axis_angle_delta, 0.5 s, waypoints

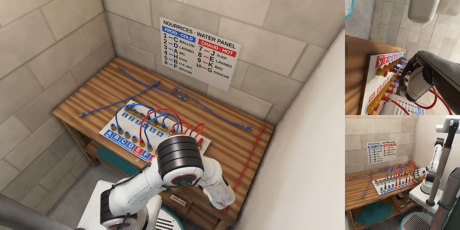R 384 -157 113, 86 24 -46, -27 96 0, 1, tips 24 50 156, 26 81 157, 9 64 89, -15 61 80, -31 59 72. Base. Camera -89 -226 1124, 58 14 -80, 24 -97 0

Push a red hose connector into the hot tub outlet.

position: -0.1 -0.2 -1.2; rotation: 0.04 0.45 -0.89 0.5; gripper: 0.1; thumb: 0.6 2.5 -1.4; index: 0.5 -2.2 -1.3; middle: 0.0 0.0 0.0; ring: 0.0 0.0 0.0; little: 0.1 -0.1 0.1
base: 0.0 0.0 0.0
